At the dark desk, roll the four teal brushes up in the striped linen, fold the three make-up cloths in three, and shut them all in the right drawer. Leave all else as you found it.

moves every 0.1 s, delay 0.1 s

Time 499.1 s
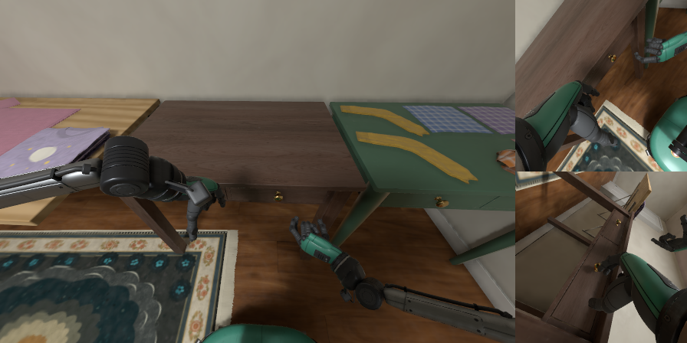C547 R537629313505517598400500505065t515507625i524587626m506587626r490540566l479539560e619566234 L470592298499597476458478412068t515509624i515397624m507457574r490459566l479461559e381540256 E503532

R502498490 L498496497
R502497490 L498496497
R502497490 L498496497
R502498489 L497496497
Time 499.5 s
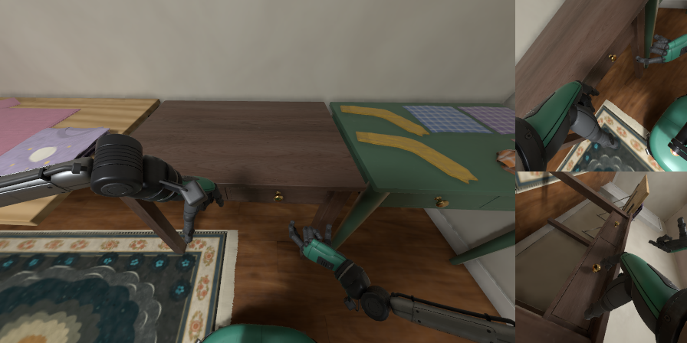C547 R538628309505517598400500505096t515490624i524604625m507604626r490540566l479539560e620564231 L469591297499597476458478412070t515511623i515396624m507457574r490459566l479461559e380539255 E503532

R502498489 L497496497
R502498489 L498496497
R503498490 L498496497
R502498490 L498496497
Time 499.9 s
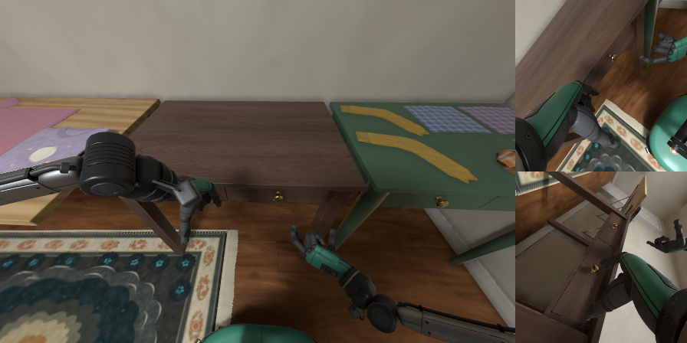C547 R539627305505517598400500505096t515490624i524604625m507604626r490540566l479539560e621563229 L468589296499597476458478412070t515511623i515396624m507457574r490459566l479461559e379538253 E503532

R502498491 L498496497
R501499492 L498497498
R501499495
R500499497 L499499499
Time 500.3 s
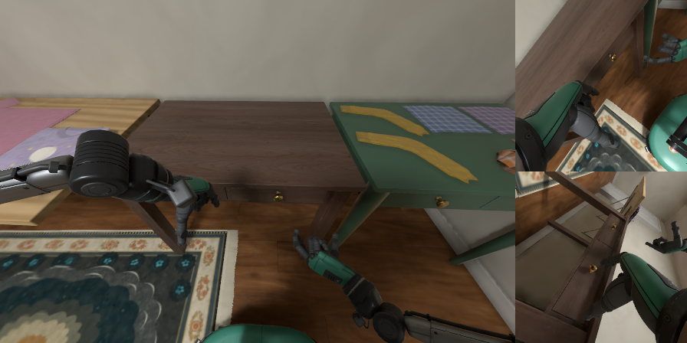C547 R540626301505517598400500505096t515490624i524604625m507604626r490540566l479539560e622561228 L467588295499597476458478412070t515511623i515396624m507457574r490459566l479461559e378538252 E503532

L500499499
hold
hold
hold
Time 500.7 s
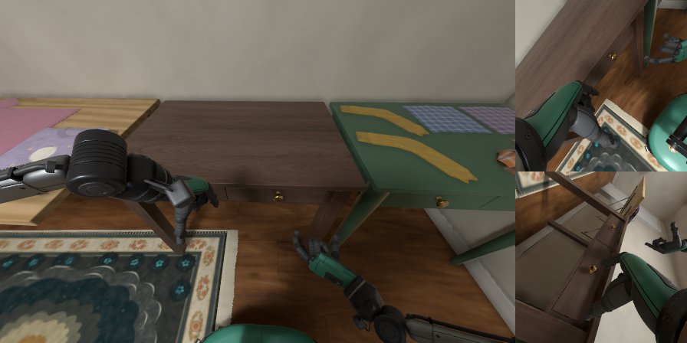C547 R540626301505517598400500505096t515490624i524604625m507604626r490540566l479539560e622561227 L467588295499597476458478412070t515511623i515396624m507457574r490459566l479461559e378538251 E503532

hold
hold
hold
hold
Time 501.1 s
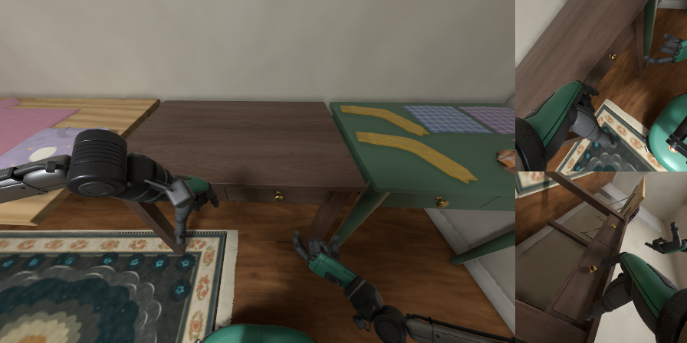C547 R540626301505517598400500505096t515490624i524604625m507604626r490540566l479539560e622561227 L467588295499597476458478412070t515511623i515396624m507457574r490459566l479461559e378538251 E503532

hold
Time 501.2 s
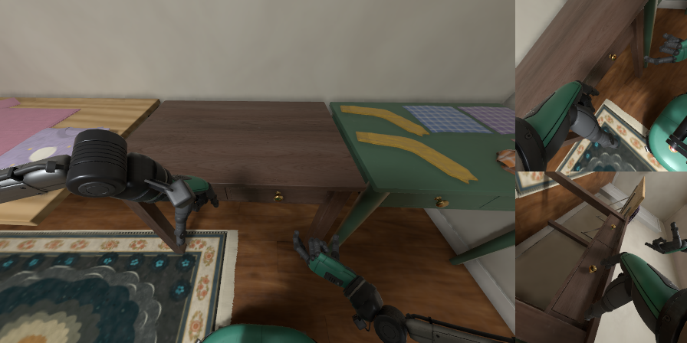C547 R540626301505517598400500505096t515490624i524604625m507604626r490540566l479539560e622561227 L467588295499597476458478412070t515511623i515396624m507457574r490459566l479461559e378538251 E503532

hold
hold
hold
hold
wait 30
done
